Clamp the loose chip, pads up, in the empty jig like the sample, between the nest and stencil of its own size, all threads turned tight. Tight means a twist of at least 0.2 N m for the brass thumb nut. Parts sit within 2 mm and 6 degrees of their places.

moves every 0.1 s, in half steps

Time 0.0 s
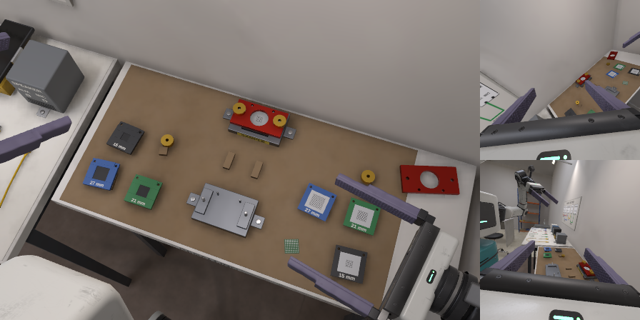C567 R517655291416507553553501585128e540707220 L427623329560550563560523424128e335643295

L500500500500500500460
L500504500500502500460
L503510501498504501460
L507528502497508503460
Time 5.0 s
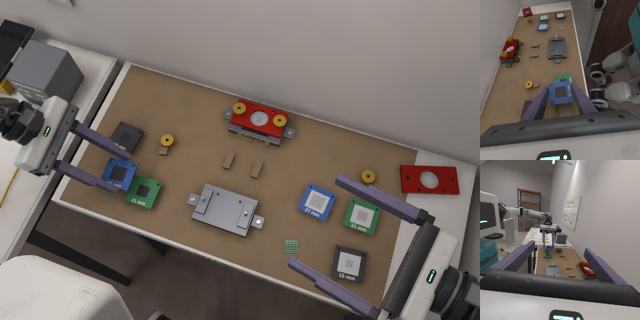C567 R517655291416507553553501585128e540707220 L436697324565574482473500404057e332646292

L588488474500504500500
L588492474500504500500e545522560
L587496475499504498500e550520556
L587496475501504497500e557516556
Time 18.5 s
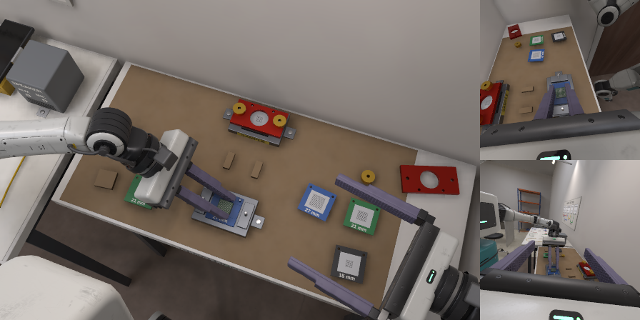C567 R517655291416507553553501585128e540707220 L484704310564573476465500406026e366659320

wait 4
L500500500500500500510
L500500500500500500507
hold
hold
hold
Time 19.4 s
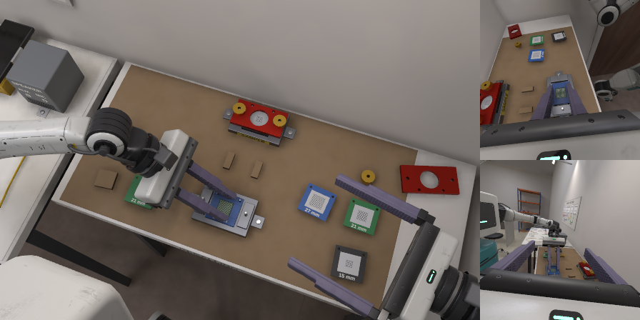C567 R517655291416507553553501585128e540707220 L484704310564573476465500406033e366659320

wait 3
L500494500
L502488499
L506474500
L515464501499500498540
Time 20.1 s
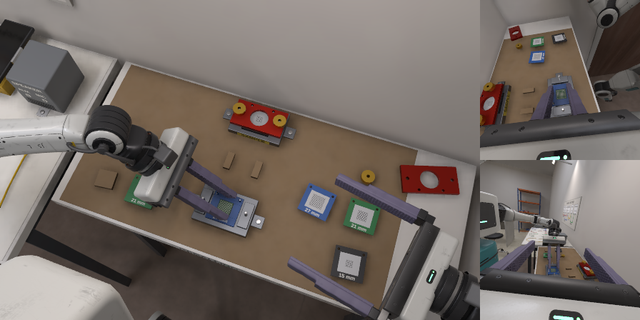C567 R517655291416507553553501585128e540707220 L484701310564573476465500406033e367658320

L536466504499502496540
L555472505499504496540
L568480505499506496540
L574490505498506494540
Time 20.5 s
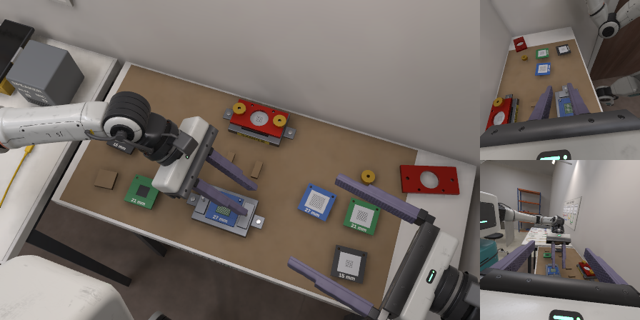C567 R517655291416507553553501585128e540707220 L495695311565571473462500408049e377658324

L579496505498506494527
L579500507498504494500
L579504507497504492500
L577508506497504492500
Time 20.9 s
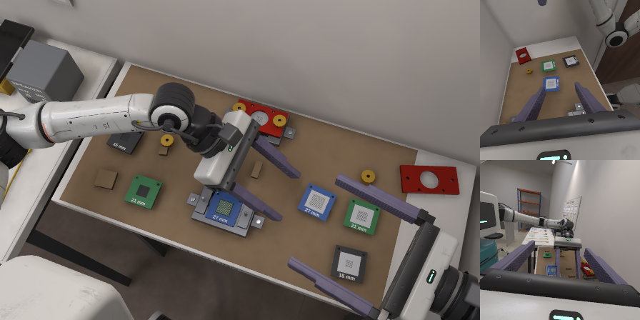C567 R517655291416507553553501584128e540707220 L513695312567567468458499409076e394661326

L570512506500504494500
L562518507500504494500
L544524505
L527524503499500498500
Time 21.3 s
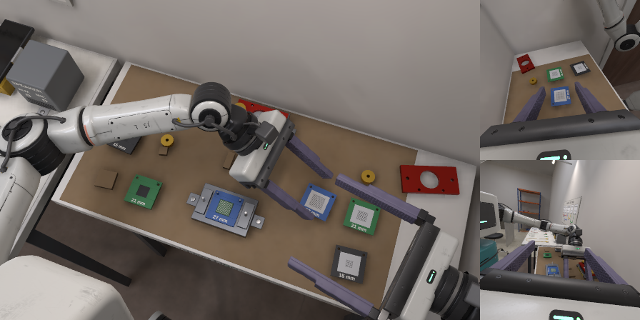C567 R517655291416507553553501584128e540707220 L527699313568564465455500411076e407664325

L511518500
L503512501
hold
hold
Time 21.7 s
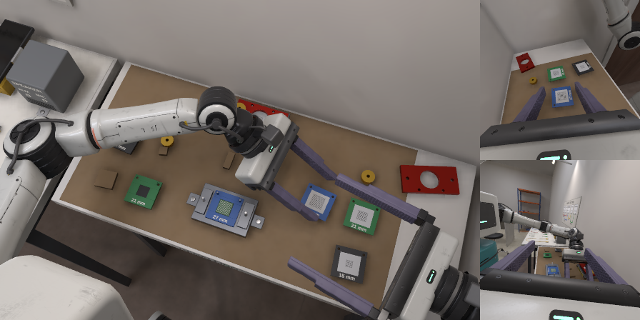C567 R517655291416507553553501585128e540707220 L528702313568564465455500411076e408666325

hold
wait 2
L499506498
L499514498
L500524500
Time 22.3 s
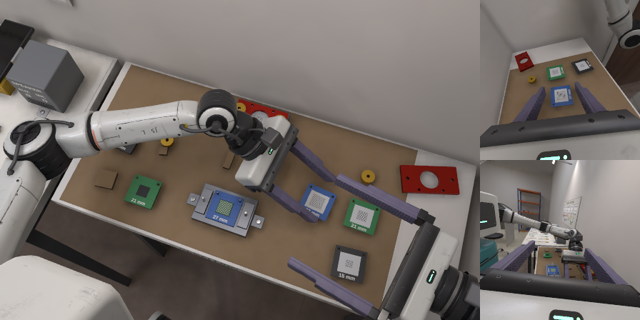C567 R517655291416507553553501585128e540707220 L528704313568564465455500411076e408666325

L500526500
L500520500
L500512500
L500506500
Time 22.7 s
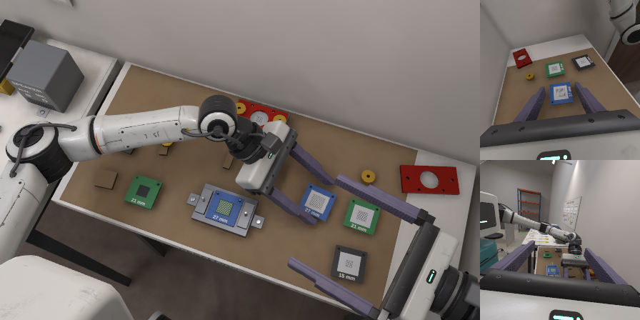C567 R517655291416507553553501585128e540707220 L528708313568564465455500411076e408669324

hold
hold
L500500500500500500474
hold
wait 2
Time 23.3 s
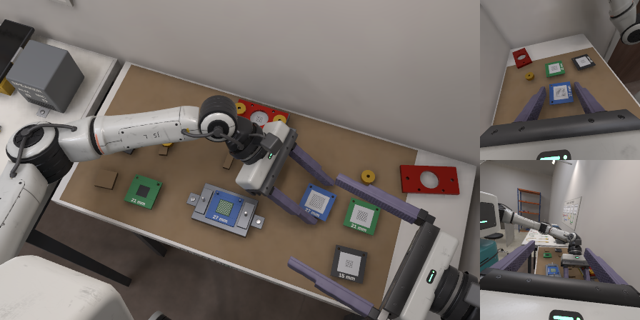C567 R517655291416507553553501585128e540707220 L528708313568564465455500411062e408669324

hold
hold
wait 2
L500494500
L498486501
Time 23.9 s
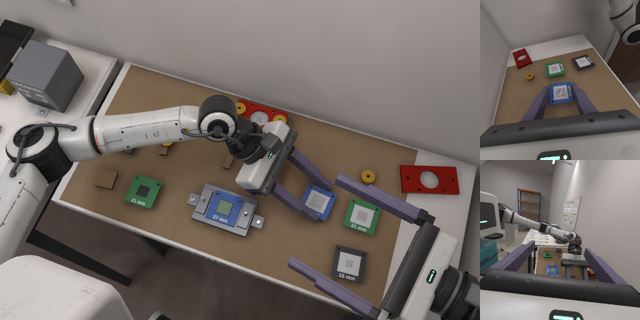C567 R517655291416507553553501585128e540707220 L528707313568564465455500411057e408669324

L494474500
L485464499
L464462496500498500500e463474509
L447466494500496500500
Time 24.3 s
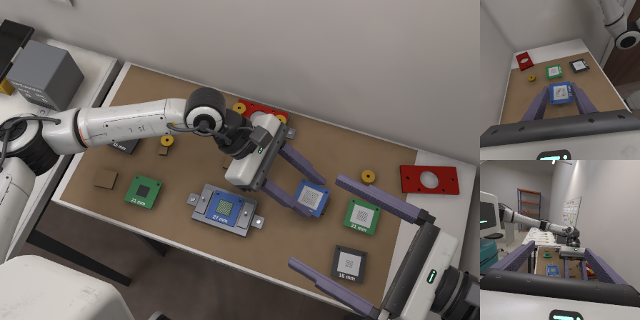C567 R517655291416507553553501585128e540707220 L522699312569564467456500410057e403665326

L432476495500496500500
L425484493500496500500
L423490492498494501500
L421494493498494501500
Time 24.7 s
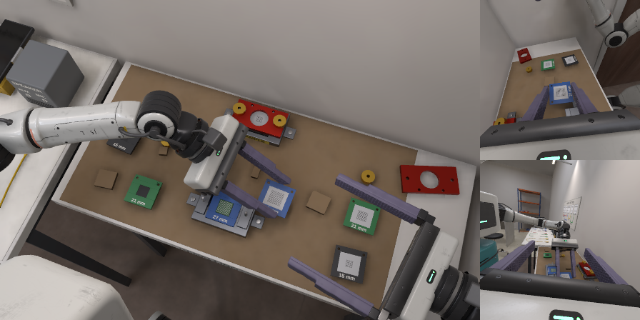C567 R517655291416507553553501585128e540707220 L506696311571564470461500408057e386662325

L421498493498496501500
L423502494498496501500
L430508494500496500500
L438514495500496500500
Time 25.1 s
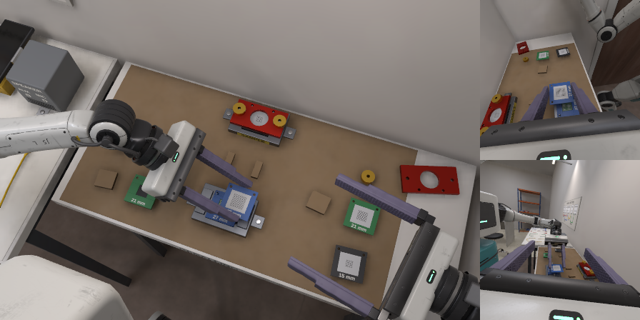C567 R517655291416507553553501585128e540707220 L489697310572564473464501407057e368661320

L456520497
L474522499
L489518500
L497510499
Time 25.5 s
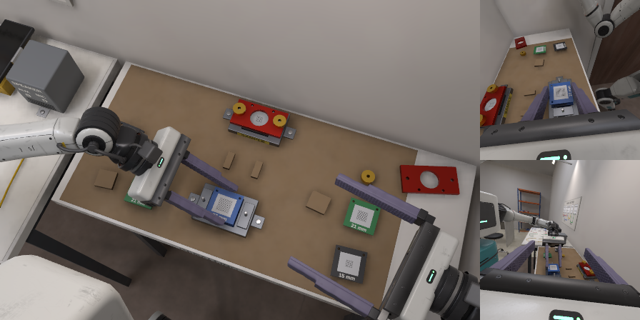C567 R517655291416507553553501585128e540707220 L484701310572564473465500406057e361661317

L500506500
L500502500500498500500
hold
hold
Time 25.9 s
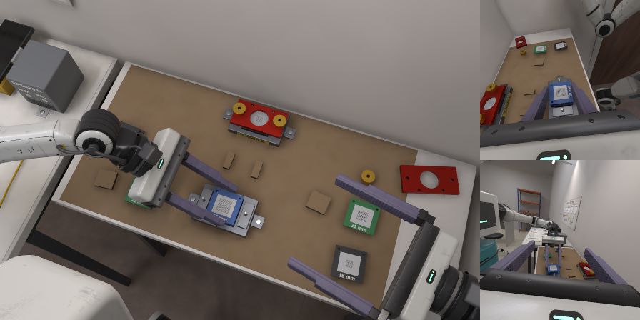C567 R517655291416507553553501585128e540707220 L484701310572564474466500406057e361661317

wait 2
L500504500
L500506500
L501508502
L501510502500498500500
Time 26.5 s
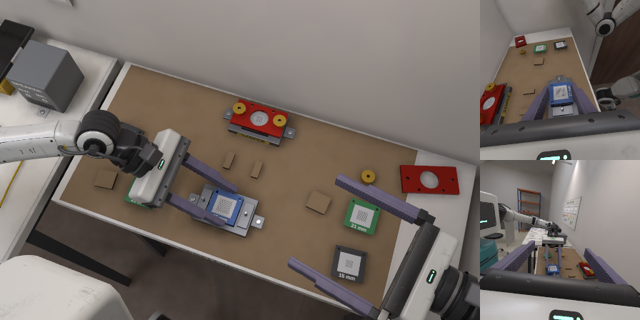C567 R517655291416507553553501585128e540707220 L484702310572564474465500406057e361662317

L500512500
L500510500
L500506500
L500504500
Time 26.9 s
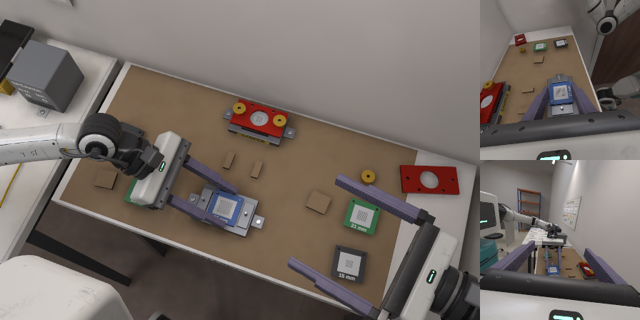C567 R517655291416507553553501585128e540707220 L484704310573564474466500406057e361662316

hold
L498504501500500500510
hold
hold
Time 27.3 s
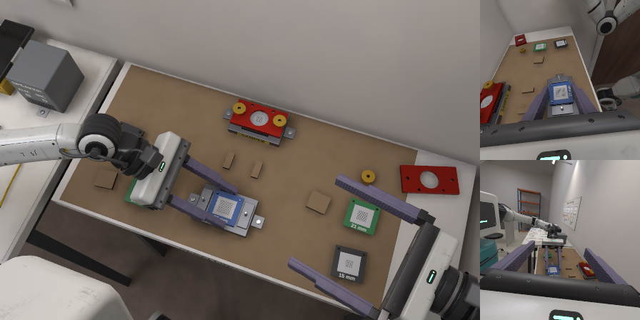C567 R517655291416507553553501585128e540707220 L484704310573563474466500406058e360663316

hold
L500500500
hold
hold
hold
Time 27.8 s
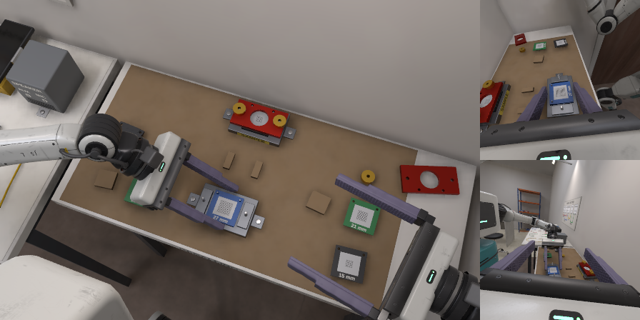C567 R517655291416507553553501585128e540707220 L484705310573564474466500406067e360663316

R496504506499498498500 L500494500
R488508513497494492500e519490499 L501486502
R474520527492488484500e540472500 L496472508500498500500
R461530540487482477500e548454514 L492458518500494500500
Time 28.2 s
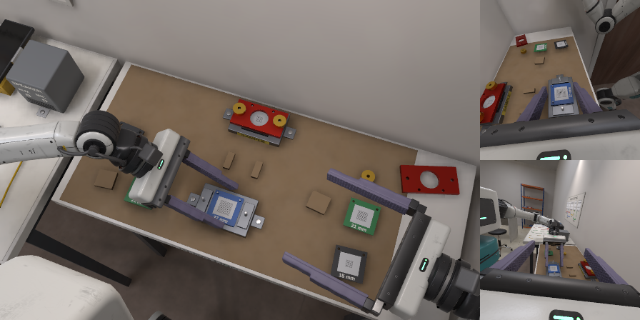C567 R515656293414512550550500586128e544704220 L484703310573564474466500406067e360661316

R453540545486474469500e539440541 L483454540500488500500
R449546546487468464500e535426555 L475456560500482500500
R452548539488464462500e536412553 L467462578500478500500
R463546526490464461500e532404552 L463468584500474500500
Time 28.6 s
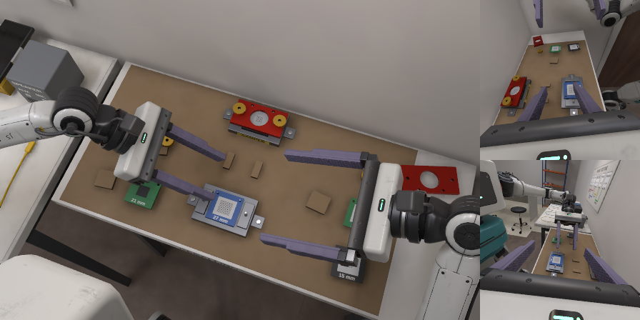C567 R503667304412541524526500596128e553687231 L478692323575564484479500402067e355657314

R474544516493462462500e520402550 L460474587500472500500
R483540511498458465500e506402551 L456478589500474500500
R493536505501456468500e494408547 L452482590500474500500
R502532499503456469460e485414542 L451486586500474500500
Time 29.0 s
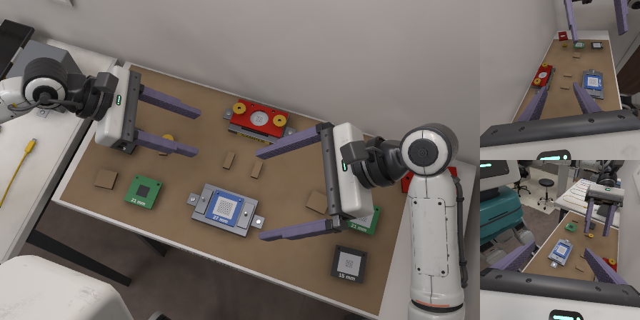C567 R499675307421562498498500600128e554666242 L470687340577564498497500400067e350654310

R511528496506454470460e478416538 L455490576501476502500
R517526494507452474460e471422536 L461494563501480502500
R521524494509452478500e467428533 L475496541500486500500
R528522494510452479500e463434526 L487498522
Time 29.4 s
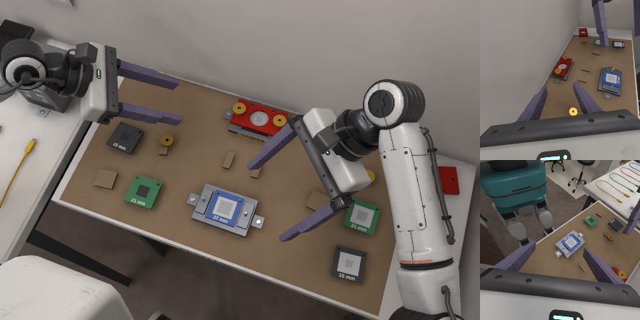C567 R502682305443578474458500591112e548648251 L460685357576564511515500401067e347652308

R532518495510452481462e462450525
R533516496512452485500e465460521 L501502502
R533516498512450487500e469458514
R538514499511450490500e470460511
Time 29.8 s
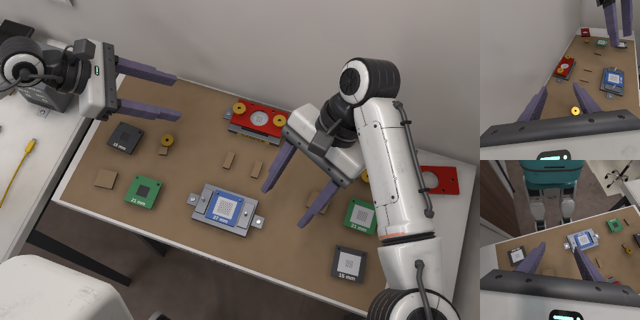C567 R510686304465586463427500569074e540638255 L460685358576564512515500401067e347652308

R538512499510450492500e474470510
R538510499509450495500e479476506
R540510498509448497500
R540510500508448497500
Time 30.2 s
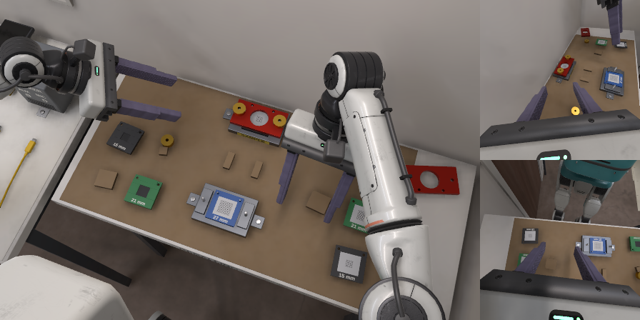C567 R519688304484590460407500536074e536633257 L460685358576564512515500401067e347652308

R542510499506448498500
R542510499506448498500e506488493 L500500500500498500500
R544510499504448499500e509484490
R546508498503448501500e513488489
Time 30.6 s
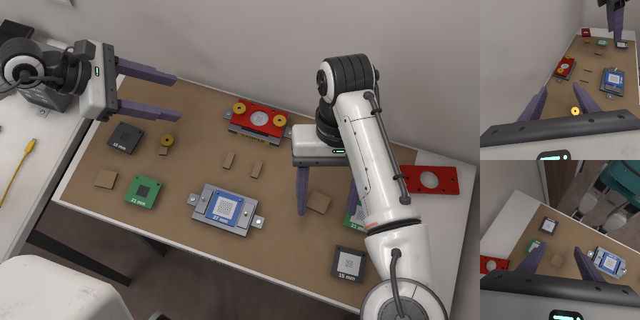C567 R528690304502592460400500496074e536631256 L460685358576564512516500401067e347652308

R548508497503446501500e516484490
R551510498499446498500e514484486
R553508500497446499500e515488488
R556510501497446499500
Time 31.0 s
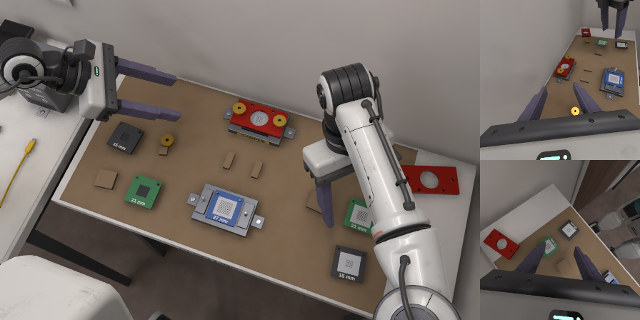C567 R540692303518592464410500456074e540628253 L460685358576564512516500401067e347652308

R561510503497448497500
R562508507493448494500
R564508511493450492500
R566512516492450490500
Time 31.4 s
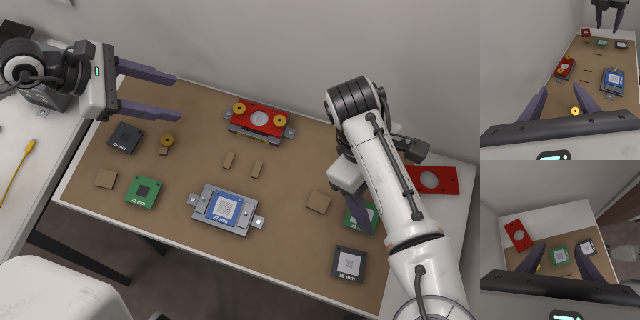C567 R552694304532590470431500427074e544628251 L460685358576564512516500401067e347652308

R570512523493450488500e510498492
R573512531493452486500e503498497
R574510539493454481500e501506502
R571512548494456479500e500520506
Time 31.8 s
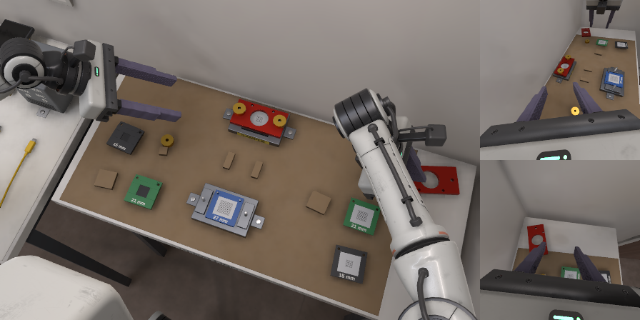C567 R570697311553583482467500406074e545629250 L460685358576564512516500401067e347652308

R566514557495460476500e492526514
R557518558495466476500e483530519
R541520547499476479500e483526517
R524522532499486485500
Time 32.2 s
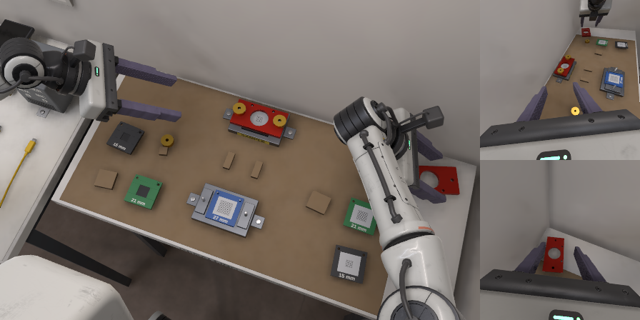C567 R582700321568573493490500400074e542635254 L460685358576564512516500401067e347652308

R512518515500492494500
R502512506
R500504500502500499500
hold
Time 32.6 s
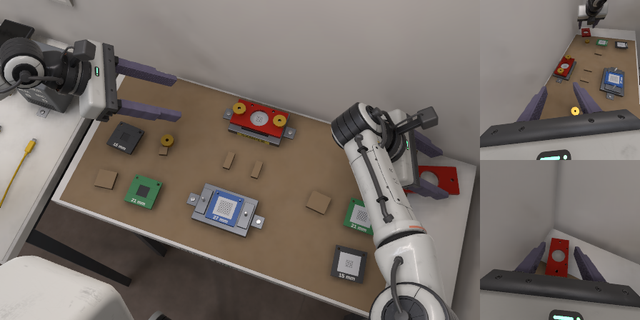C567 R584704324572570497495500400074e541637254 L460685358576564512516500401067e347652308

R500500500
hold
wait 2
R500508500
R500516500
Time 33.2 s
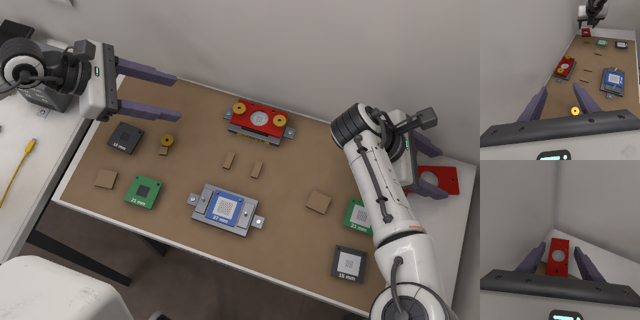C567 R584704324572570497495500400074e541637254 L460685358576564512516500401067e347652308

R500524500
R500526500
R500520500
R500512500
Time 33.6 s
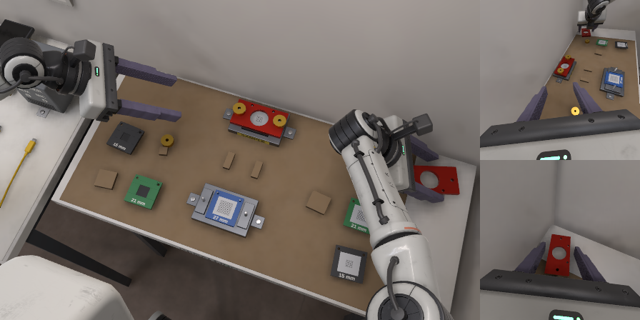C567 R584709324572570497495500400074e541640255 L460685358576564512516500401067e347652308

hold
hold
R500500500500500500471
hold
hold
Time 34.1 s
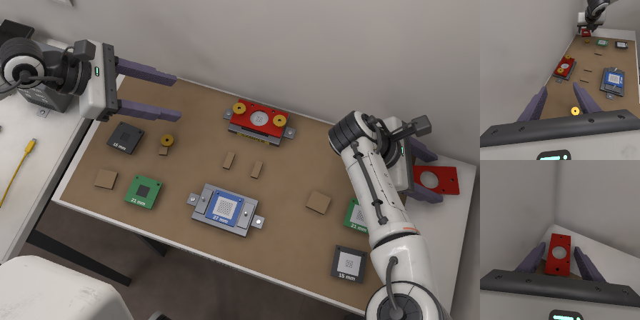C567 R584710324572570497495500400074e541641255 L460685358576564512516500401067e347652308

hold
hold
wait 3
R500492500
R498484501
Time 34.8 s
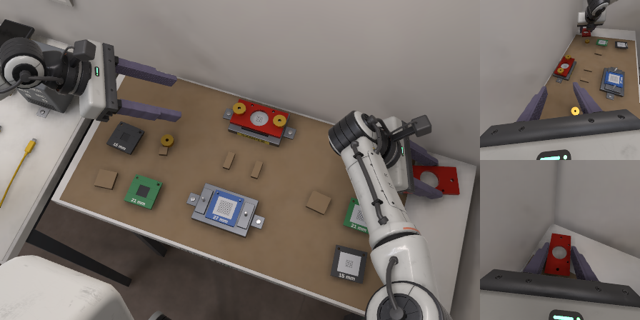C567 R584709324572570497495500400055e541640255 L460685358576564512516500401067e347652308

R490468502501498497500
R478456504501492497500
R453458511499480498500e505454490
R429468515499470496500e502452489
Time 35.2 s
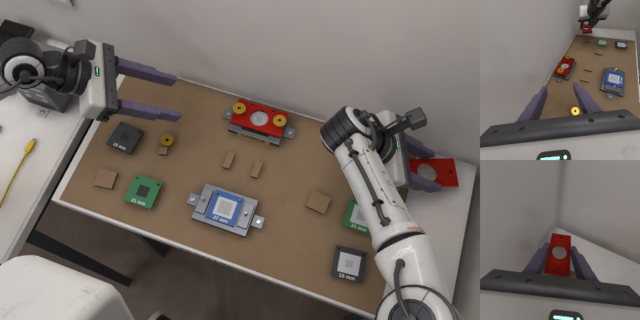C567 R578701326573569503503501400055e542633253 L460685358576564512516500401067e347652308

R413478519500464494500e498458490
R403484521502460493500
R399486522502458495500
R399488522500458496500
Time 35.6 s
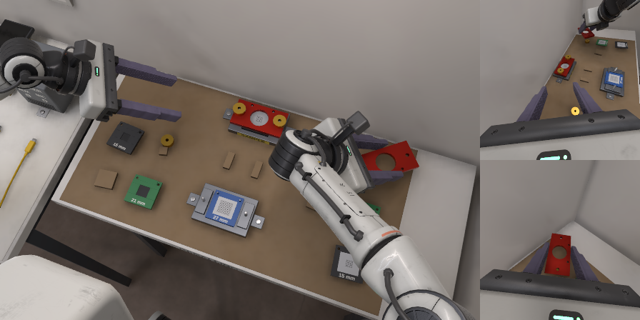C567 R557697331572565526533501406055e541625251 L460685358576564512516500401067e347652308

R399488522500456496500e488472496
R399488520503454497500e488472496
R396488519503452497500e492476495
R394488520501450497500e494480496
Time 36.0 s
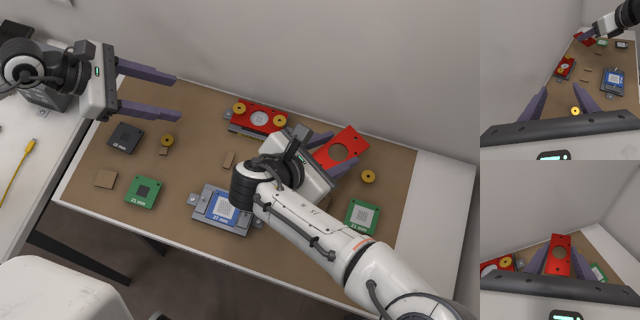C567 R538695335562562548560501420055e539620251 L460685358576564512516500401067e347652308

R394490518501448497500e498482494
R392490514502446499500e502488493
R395490509502446499500e509488488
R400490505502444499500e512488487
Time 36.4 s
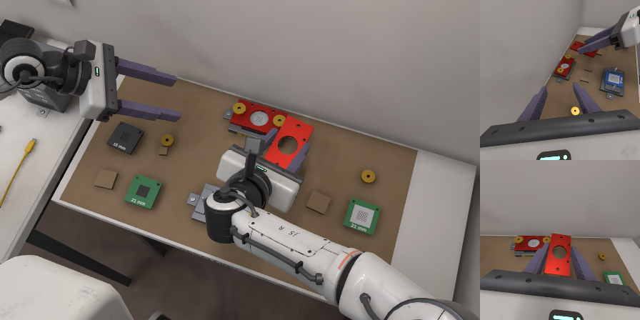C567 R511692339536560572590500456055e539616249 L460685358576564512516500401067e347652308

R404492499502442499500e520492484
R411496494501444502500e524498483
R419496489498444501500e525498480
R426496485498444501500e528496477
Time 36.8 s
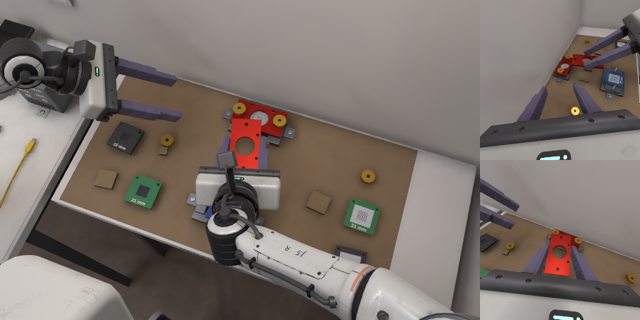C567 R490691338502560580600500498055e543615245 L460685358576564512516500401067e347652308

R435496479498442501500e527494475
R445498471498442501500e524486472
R456500467497444499500
R465502462497444499500
